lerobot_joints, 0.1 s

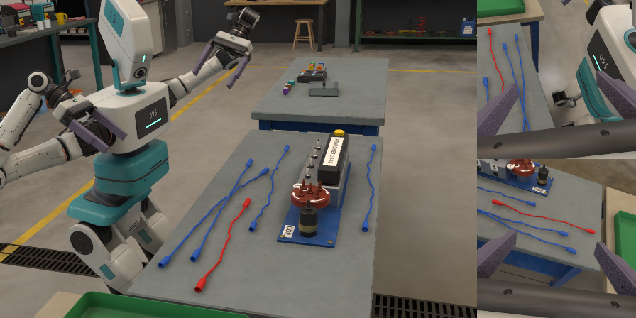R joints 109 117 -23 142 -46 97 25, 217 -329 322, 77 11 -63, 22 -97 10, 128. L joints 122 47 -78 88 -25 95 -26, 336 101 410, -27 -69 -67, -96 13 24, 128. Torso joints 256. Base. Camera 1083 -1464 826, -36 85 -38, 93 38 -4
{"right_j1.pos": 109.2, "right_j2.pos": 116.9, "right_j3.pos": -22.9, "right_j4.pos": 141.7, "right_j5.pos": -45.6, "right_j6.pos": 97.0, "right_j7.pos": 25.3, "right_grip.pos": 100, "left_j1.pos": 122.1, "left_j2.pos": 46.9, "left_j3.pos": -77.6, "left_j4.pos": 87.5, "left_j5.pos": -25.5, "left_j6.pos": 94.9, "left_j7.pos": -26.3, "left_grip.pos": 100, "t1.pos": 256.0, "forward.pos": 0.0, "left.pos": 0.0, "turn_left.pos": 0.0}

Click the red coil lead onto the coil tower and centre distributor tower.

{"right_j1.pos": 109.1, "right_j2.pos": 116.7, "right_j3.pos": -22.5, "right_j4.pos": 141.7, "right_j5.pos": -45.5, "right_j6.pos": 97.1, "right_j7.pos": 25.5, "right_grip.pos": 100, "left_j1.pos": 122.2, "left_j2.pos": 47.3, "left_j3.pos": -77.5, "left_j4.pos": 87.9, "left_j5.pos": -25.5, "left_j6.pos": 94.8, "left_j7.pos": -26.2, "left_grip.pos": 100, "t1.pos": 256.0, "forward.pos": 5.9, "left.pos": -0.4, "turn_left.pos": -2.7}
